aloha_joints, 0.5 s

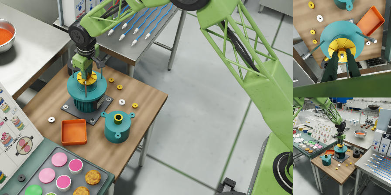R joints 0 47 94 0 39 0, 920 2 194, 0 0 -100, 0 100 0, 23. Torso joints 681. Base. Camera 417 723 1190, 19 -59 -78, -88 -45 12
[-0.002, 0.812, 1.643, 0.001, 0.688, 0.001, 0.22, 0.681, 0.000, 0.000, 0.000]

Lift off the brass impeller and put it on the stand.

[-0.005, 0.764, 1.612, 0.001, 0.767, 0.039, 0.00, 0.681, 0.000, 0.000, 0.000]
